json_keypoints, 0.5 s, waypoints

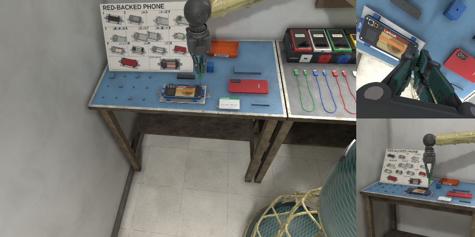R 744 -102 958, -1 -1 -100, -64 -77 1, 6. Base. Camera 271 425 1585, 46 -37 -81, -72 -69 -9
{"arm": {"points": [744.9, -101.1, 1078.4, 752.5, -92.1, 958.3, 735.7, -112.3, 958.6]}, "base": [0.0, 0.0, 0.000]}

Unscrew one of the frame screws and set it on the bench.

{"arm": {"points": [744.5, -102.4, 1070.4, 740.5, -93.2, 950.5, 747.3, -112.0, 950.4]}, "base": [0.2, 0.0, 0.000]}
